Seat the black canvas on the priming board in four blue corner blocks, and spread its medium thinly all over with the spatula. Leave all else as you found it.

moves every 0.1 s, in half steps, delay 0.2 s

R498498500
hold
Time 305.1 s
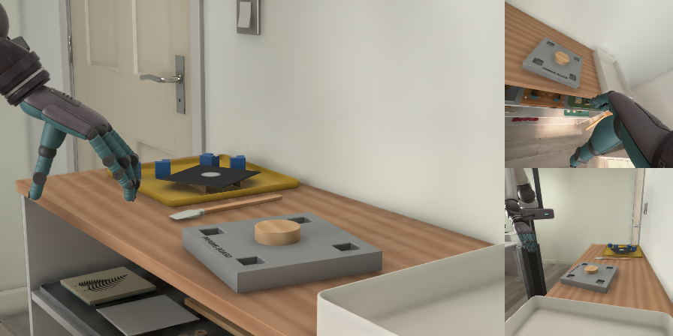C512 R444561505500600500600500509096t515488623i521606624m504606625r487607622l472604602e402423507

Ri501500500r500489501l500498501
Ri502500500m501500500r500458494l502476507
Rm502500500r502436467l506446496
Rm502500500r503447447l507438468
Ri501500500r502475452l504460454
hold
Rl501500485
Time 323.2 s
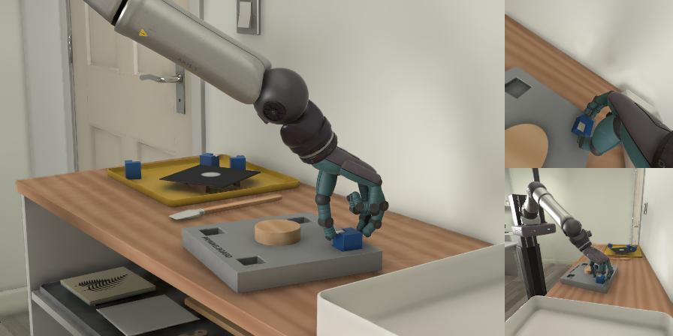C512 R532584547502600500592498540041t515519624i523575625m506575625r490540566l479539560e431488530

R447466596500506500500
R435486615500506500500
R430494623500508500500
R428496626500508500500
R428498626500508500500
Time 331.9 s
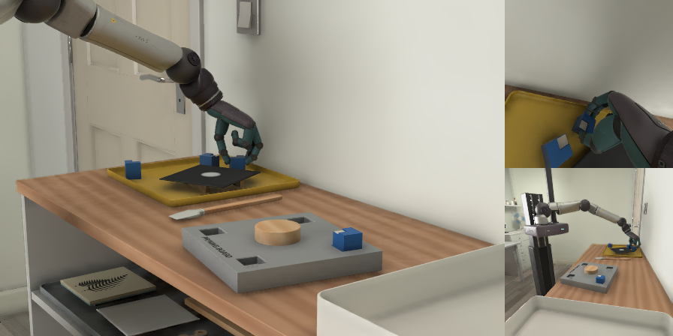C512 R488592698500600500599500514026t515527623i524568625m507569625r490540561l479540555e396504643

R500474498
R500450496e490476499
R501422488500496500500r500501499l500501498
R503406474500490500500
R513412447500478502500
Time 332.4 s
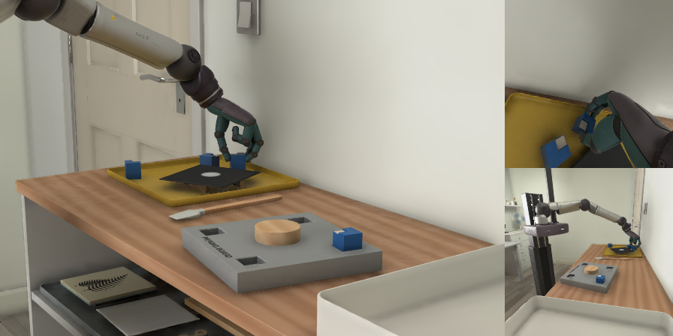C512 R488588698500600500599500514026t515527623i524568625m507569625r490541557l478541552e395500642

R520432418500466502500r499501499
R528460397500456500500
R527480387500450500500
R527492385500448500500
R525496385500446500500
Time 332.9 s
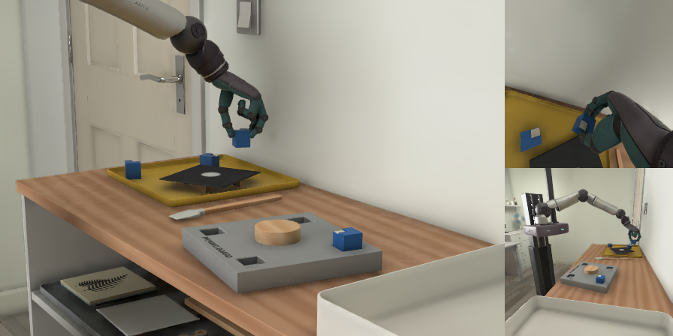C512 R492575685499600500595501532026t515527623i524568625m507569625r490542556l478542551e402476633

R527496385500446500500
R527494387500446500500
R527492389500446500500
R527492389502446500500
R529494387502446500500
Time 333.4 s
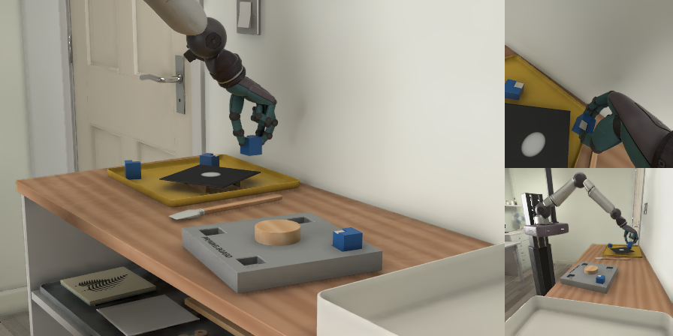C512 R497575662499600499577502563026t515527623i524568625m507569625r490542556l478542551e429461602

R529494387502448500500
R531494384502448500500
R529496385502448500500
R531496382502448500500
R531496382502448500500
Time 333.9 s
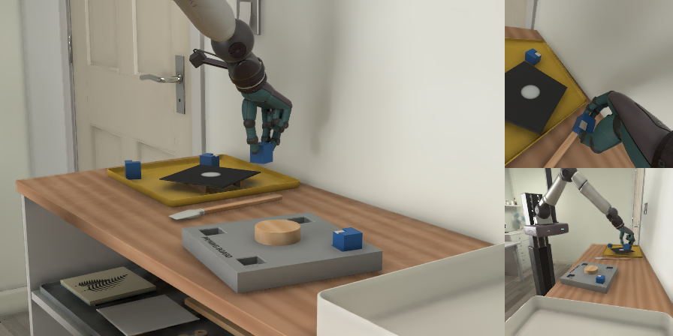C512 R502575641500600499550501587026t515527623i524568625m507569625r490542556l478542551e445464567

R531498382502448502500
R529498383502446502500e519552406
R529500383500446502500
R529498385500448500500
R529498385500448500500
